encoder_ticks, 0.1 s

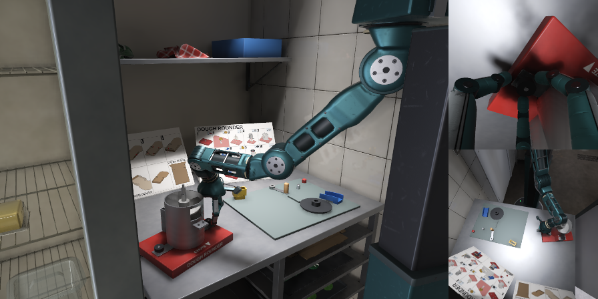R joints -48 37 55 -31 -98 -80, 432 340 54, -8 12 -99, -58 80 14, 40, tips 0 -28 152, 25 14 153, -24 14 152. Torso joints 759. Base. Camera -501 547 601, 92 -26 -29, -27 -96 -1
1498,2466,2671,1691,937,1136,40,0,-28,152,25,14,153,-24,14,152,759,0,0,2048

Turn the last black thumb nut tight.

1489,2455,2692,1684,981,1043,40,0,-28,153,25,15,153,-25,14,153,759,0,0,2048
